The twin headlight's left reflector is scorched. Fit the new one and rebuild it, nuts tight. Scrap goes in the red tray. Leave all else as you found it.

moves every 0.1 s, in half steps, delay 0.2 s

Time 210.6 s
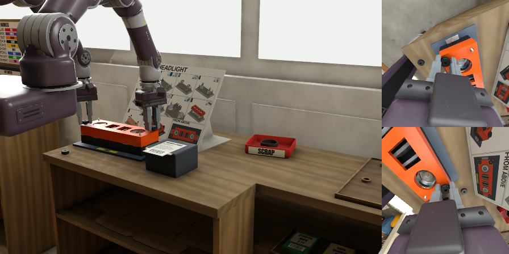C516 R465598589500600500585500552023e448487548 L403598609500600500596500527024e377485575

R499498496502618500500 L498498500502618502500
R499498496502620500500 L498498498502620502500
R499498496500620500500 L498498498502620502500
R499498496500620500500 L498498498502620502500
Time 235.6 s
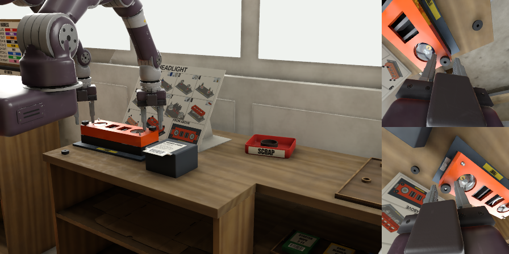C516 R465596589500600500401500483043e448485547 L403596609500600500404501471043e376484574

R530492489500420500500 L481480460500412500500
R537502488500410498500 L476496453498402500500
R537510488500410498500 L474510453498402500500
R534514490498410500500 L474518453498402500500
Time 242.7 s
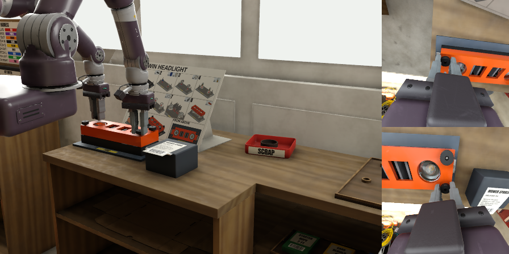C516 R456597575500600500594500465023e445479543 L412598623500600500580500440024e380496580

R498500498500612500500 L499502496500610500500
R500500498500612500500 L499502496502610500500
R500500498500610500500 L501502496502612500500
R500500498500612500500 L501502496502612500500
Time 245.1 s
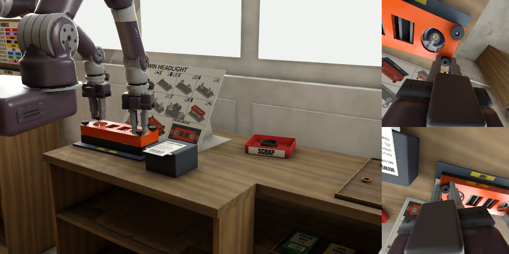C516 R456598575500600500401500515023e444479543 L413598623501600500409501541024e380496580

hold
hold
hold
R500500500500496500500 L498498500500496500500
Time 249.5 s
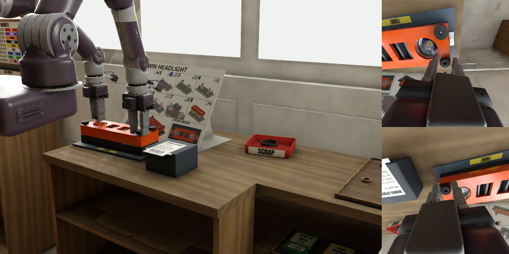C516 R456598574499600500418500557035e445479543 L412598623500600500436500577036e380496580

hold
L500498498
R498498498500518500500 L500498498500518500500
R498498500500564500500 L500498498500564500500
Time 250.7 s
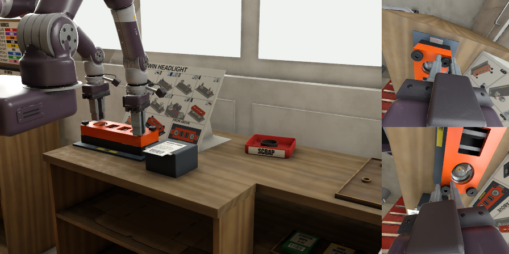C516 R456598575500600500545500589024e444479543 L412598623501600500568500574023e380496580

R499496494500618500500 L499498496502620500500
R499496494500618502500 L499498496502618500500
R499496494500618502500 L499498496502618500500
R497496493500618500500 L499498496502618500500
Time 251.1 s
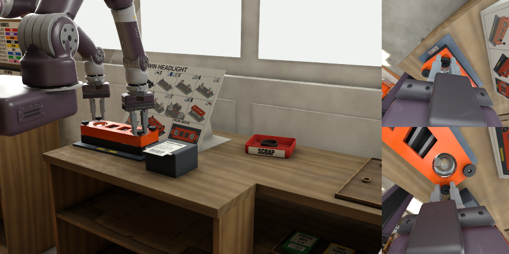C516 R456598575500600500595500531024e444479543 L412598623500600499600500504022e380496580

R497496493500618502500 L499498496502618500500
R495496493500620502500 L497498495502620498500
R495496493500618502500 L497498495502618498500
R495496495500620502500 L497498495502618500500
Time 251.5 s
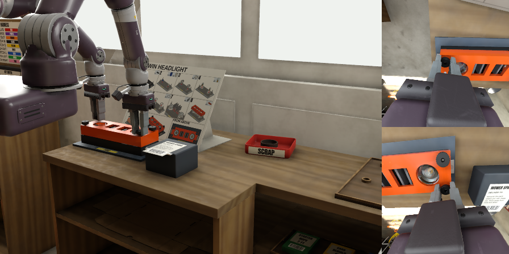C516 R456598575500600500583500445024e444479543 L413598623500600499566500425022e380496580

R495496495500618502500 L497498495502618500500
R494496497500618502500 L496498497502620500500
R494494497502618500500 L496498497502618500500
R494494499502620500500 L496498497504618501500
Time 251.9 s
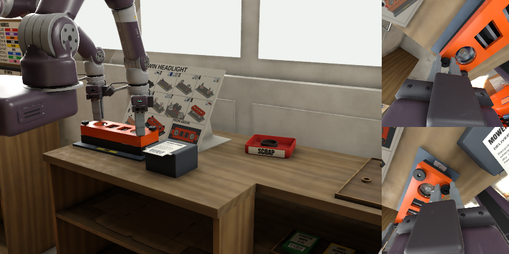C516 R457598575500600499498499400024e445479543 L413598623501600499472499404022e380496580

R494494499502620500500 L498498498504620501500
R494494499502618500500 L498498498502618498500
R496494501502618500500 L498498498502620498500
R496494501502618500500 L498498498502620498500
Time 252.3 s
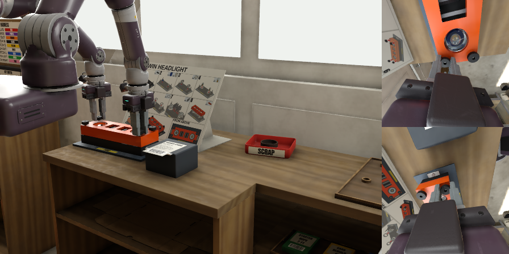C516 R456598574500600499421500439024e445479543 L412598623500600499407500462022e380496580

R496494501502602500500 L498496498502600498500
R498494502502556500500 L498496498502554498500
hold
L498496498500502498500
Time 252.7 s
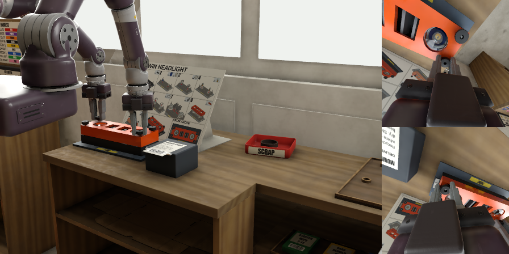C516 R456598574500600499401500513024e445479543 L412598623500600500408500538022e380496580

hold
hold
R498494502502500500511 L498496498500498498513
hold
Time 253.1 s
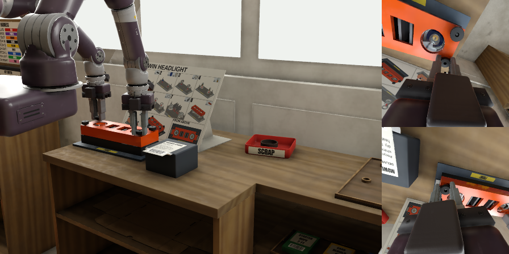C516 R456598574500600499401500515024e445479543 L412598623500600500409500541022e380496580

hold
L498500500500500500500
R500498500500480500500 L498500500500482500500
R500498500500436500500 L500498498500436500500
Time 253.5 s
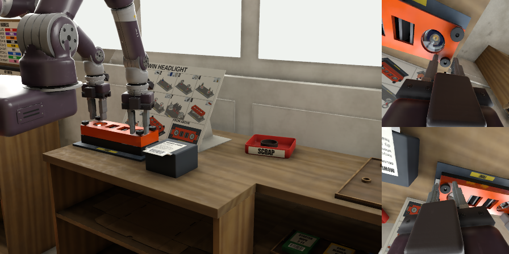C516 R456598575500600500401500515035e445479543 L412598623501600500408501540035e380496580

R498498498500398500500 L498498498498398500500
R499498496500382500500 L498498498498382500500
R498498498500382498500 L498498498500382500500
R498498500500382498500 L498498498500382500500
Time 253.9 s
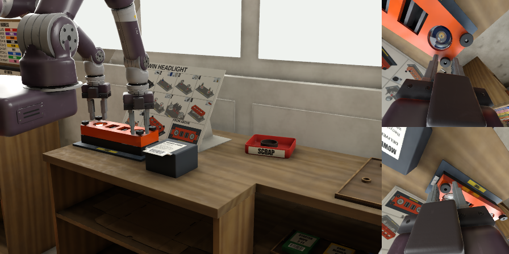C516 R456598575499600500408499462035e445479543 L412598623501600499401500487035e380496580

R498498500500382500500 L498498498498382500500
R498498498500380500500 L498498498498380500500
R498498498500382500500 L498498500500382500500
R498498498500382500500 L498498498500382500500
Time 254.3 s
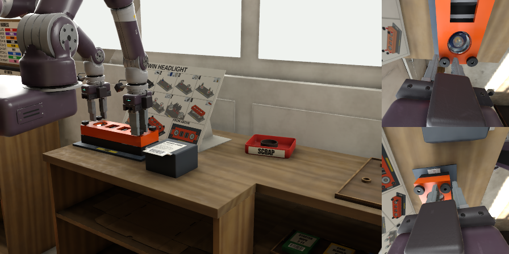C516 R456598575500600500473500404035e444479543 L412598623500600500448500414035e380496580

R500498498500380500500 L498496498498380498500
R498498498500382500500 L498496498498382498500
R498498498500382500500 L498498498498382500500
R498498498500382498500 L498500498498382500500
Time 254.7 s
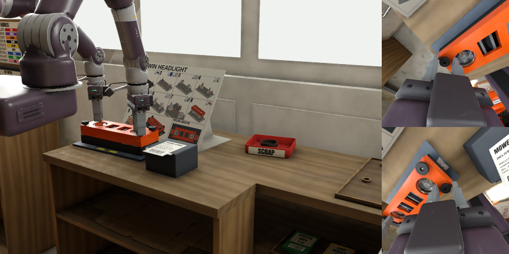C516 R456598575500600500558500418035e445479543 L412598623501600500535500406035e380496580

R498498500500382498500 L498498498498382500500
R498498500498380500500 L498498498498380500500
R498498498498380500500 L500498500500382500500
R500498498500382500500 L500498500500382500500
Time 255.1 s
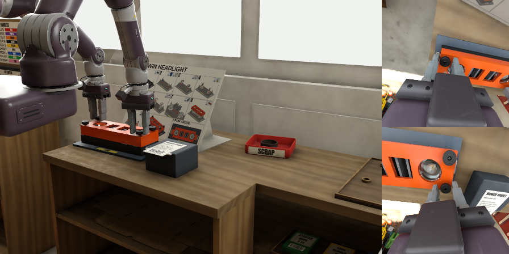C516 R456598575500600500600500494035e444479543 L412598623500600500595500468035e380496580

R498498498500384500500 L498498498498382498500
R498498498500382498500 L498498498498382498500
R498498498500382498500 L498498498500382500500
R498498500500380500500 L498498498500382500500
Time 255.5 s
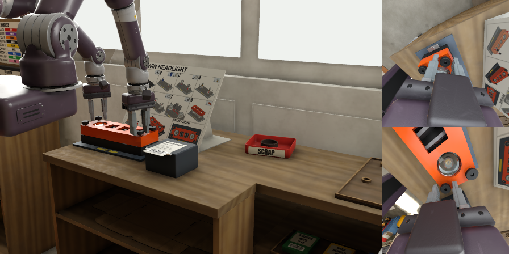C516 R456598575499600499567501574035e444479543 L412598623501600499584500554035e380496580

R500498500500380500500 L498498498500382498500
R500498498500384500500 L498498500498382500500
R498498498500382500500 L498498498498380500500
R498500498500382500500 L498498498500382500500
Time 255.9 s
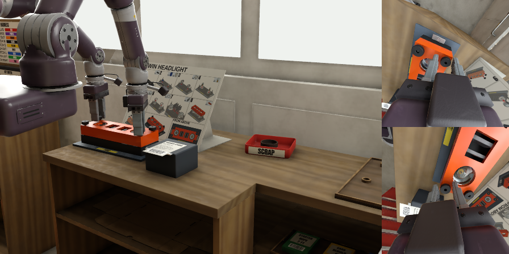C516 R456598575500600500483500599035e444479543 L412598623501600500510500600035e380496580

R498500498500400500500 L498498498500402500500
R498498498502446500500 L498498498500446500500
R498498498502486500500
hold
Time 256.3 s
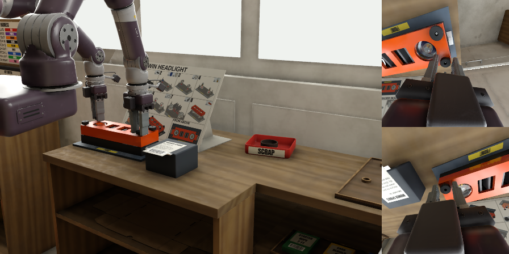C516 R456598575500600499419500558035e444479543 L412598623500600500437500578035e380496580

hold
R498498500500500500465 L498498500500500500465
hold
hold
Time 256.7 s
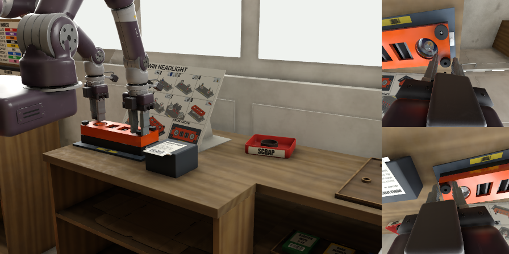C516 R456598575500600500418500557029e445479543 L412598623500600500435500576033e380496580

hold
R498498498500520500500 L500498498500518498500
R498498498500566500500 L500498498500564498500
R498498500500602500500 L500498498502604500500
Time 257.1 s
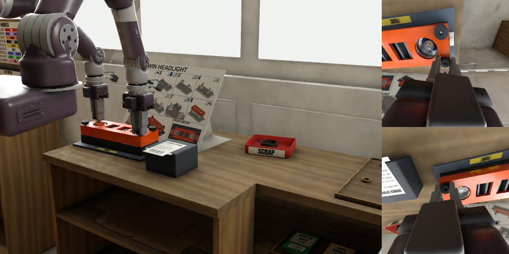C516 R456598575499600500421500561022e445479543 L412598623500600500439500580024e380496580

R498498498500616500500 L500498498502618500500
R498498498500618500500 L500498498502618500500
R498498498500618500500 L501498496502618500500
R498498498500620500500 L501498496502620500500
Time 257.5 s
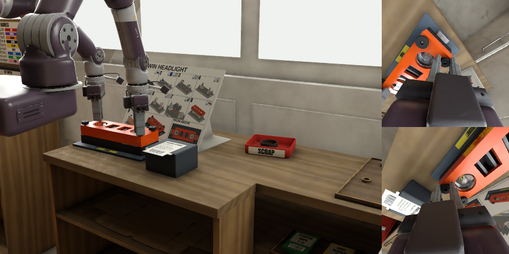C516 R456598575500600500491500600022e445479543 L412598623500600499517501598024e380496580

R498498498500618502500 L499498496502618498500
R498498498500618502500 L499498496502618498500
R498498498500618500500 L499496496502618500500
R498498498500620500500 L499496496502620500500
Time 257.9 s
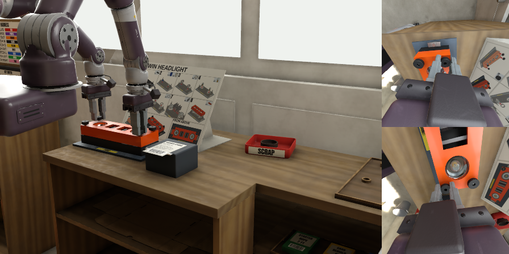C516 R456598575500600500572500569022e444479543 L412598623500600500588500548024e380496580

R498498498500618502500 L499496496502618500500
R498498498500616502500 L499496496502616500500
R498498498500618502500 L499496496500616500500
R498498498502620500500 L497496495500620500500
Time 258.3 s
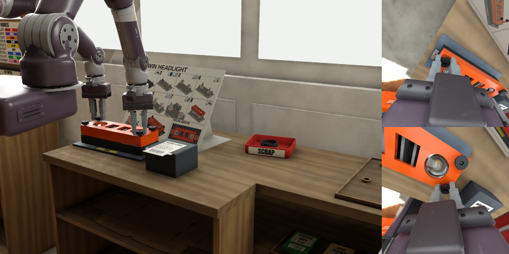C516 R456598575500600500599500487022e444479543 L412599623501600500592500461024e380496580

R498498498502620500500 L497496495502620500500
R498498498502618500500 L497496495502618500500
R498498498502618500500 L497496495502618500500
R498498498502620500500 L497496495504620501500
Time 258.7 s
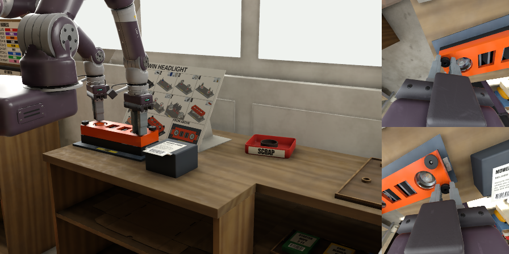C516 R456598575500600499552499414022e444479543 L413599623501600499527499404024e380496580

R498498498502618500500 L496496497504618501500
R498498498502618500500 L496496497504618501500
R498498498502618500500 L496496497504618501500
R498498498502620500500 L496496497504620501500
